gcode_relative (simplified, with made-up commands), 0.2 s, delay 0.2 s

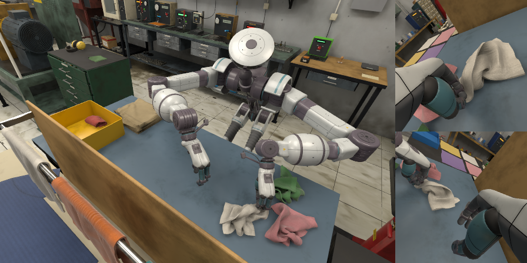R 815 141 135, 1 1 -100, 48 88 1, 40, tips 22 28 153, 30 88 155, 6 88 154. L 691 395 21, 4 5 -100, -76 -64 -6, 0, tips 23 -56 149, 30 -69 153, 6 -67 151. Base. Camera 1312 462 825, -65 -45 -61, -60 80 5

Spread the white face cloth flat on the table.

T1 G91 G1 X0.0 Y0.0 Z0.0 A0.0 B0.0 C0.0 S40.1
T2 M100 (thumb) 0.2 -4.7 -2.5
T2 M100 (index) 0.0 5.3 -1.9
T2 M100 (middle) 0.0 1.8 -0.8
